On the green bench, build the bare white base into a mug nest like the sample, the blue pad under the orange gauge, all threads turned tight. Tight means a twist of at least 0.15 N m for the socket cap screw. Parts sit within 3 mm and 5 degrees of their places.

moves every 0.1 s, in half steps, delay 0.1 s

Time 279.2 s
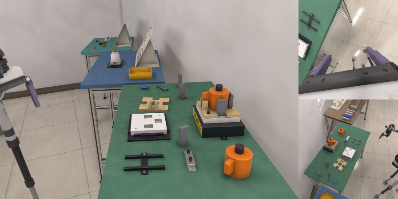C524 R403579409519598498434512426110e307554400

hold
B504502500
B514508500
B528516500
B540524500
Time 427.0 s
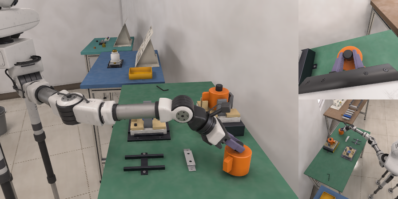C524 R569612414580560501501500400027e434586432

R435440565500518500500
R429446572500518500500
R427450575501518498500
R425452575501520498500
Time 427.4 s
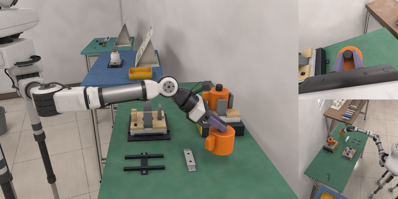C524 R557601426579560491489499401027e420573422

R425452575500520500500
R425454575500520500500
R425456577501520498500
R425458577501520498500e484468503
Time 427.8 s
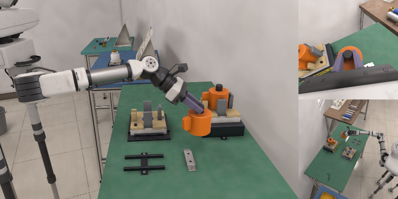C524 R541593442577561479474499403027e412561420

R424460579501520498500e497488503
R425464577500520500500e504486508
R424468579500520500500e516496509
R422468580501520498500e522494516
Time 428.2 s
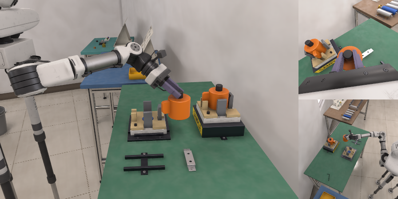C524 R527587456574560469462499408027e410556421

R422476580501520498500
R422482580501520498500
R424498579500520500500
R428514573500520500500
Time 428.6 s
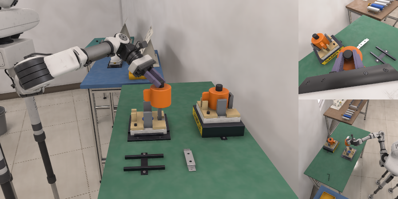C524 R508582474568561458448500415027e415552426

R447528552500516500500
R472532529498510499500
R488524511500506500500
hold
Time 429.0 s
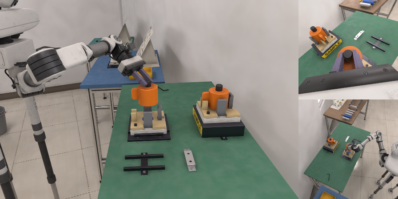C524 R497587485563560450438499421027e421550432

hold
hold
hold
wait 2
R499506504498500499500
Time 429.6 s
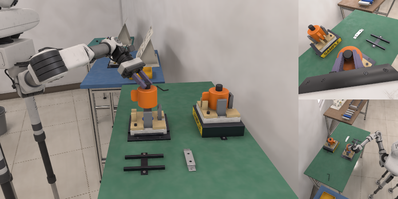C524 R497589485562561450437500422027e422550432

R498516506
R498522506498500499500
R499522502
R497524501
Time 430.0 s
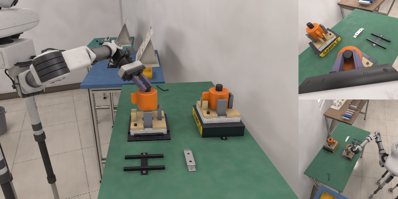C524 R497592486562560449437499422027e424551433

R497530501
R499536502
R498540499
R497532501
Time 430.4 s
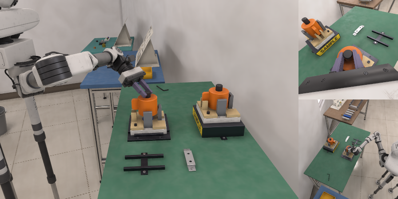C524 R497599486562560449437499422027e425554433

R497524501
R499516502
R498510499
R498504499
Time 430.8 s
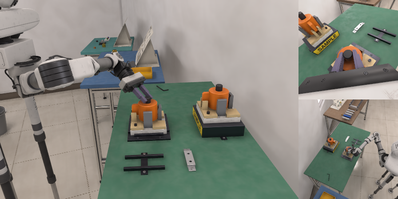C524 R497605486562560449437499422027e427557433

hold
hold
R500506500499500502517
hold
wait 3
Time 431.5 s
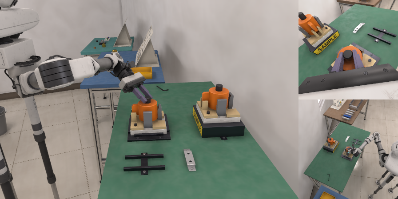C524 R496605486562559449437499422032e427557433

hold
hold
hold
R492484504
R484464510501500503509
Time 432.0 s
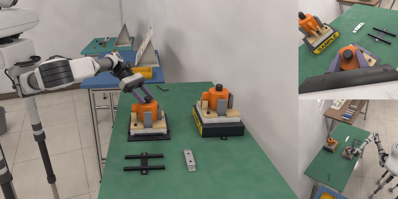C524 R496605486562559449437499422044e427557433

R477442518
R471430524500500500525
R467422529
R466424527
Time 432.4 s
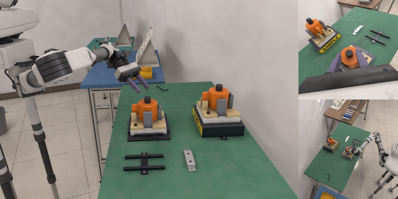C524 R491593491562560450438499422050e426552434

R472438521
R482458515
R491478508
R497492503
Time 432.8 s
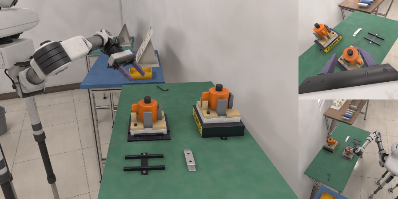C524 R486581495562560450438499422069e424546437

hold
hold
hold
hold
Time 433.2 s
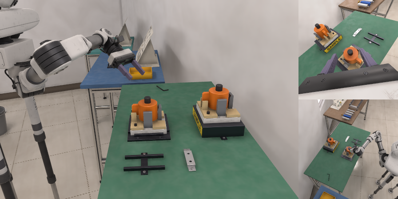C524 R486581495562560450438499422069e424545437

hold
hold
hold
hold
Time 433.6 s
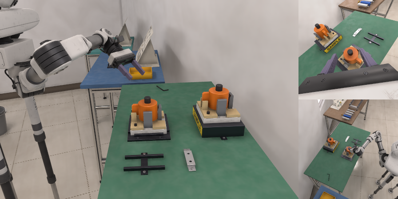C524 R486581495562560450438499422069e424545437

done
